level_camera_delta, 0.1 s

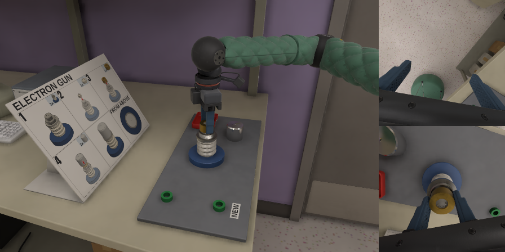R 44 431 761, 0 100 0, 21 0 -98, 41. L -278 243 198, 0 100 0, -10 0 99, 110. Camera 557, -1 49 87, 100 2 0

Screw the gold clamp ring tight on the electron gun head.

R500500500500533500490 L500500500500500500500
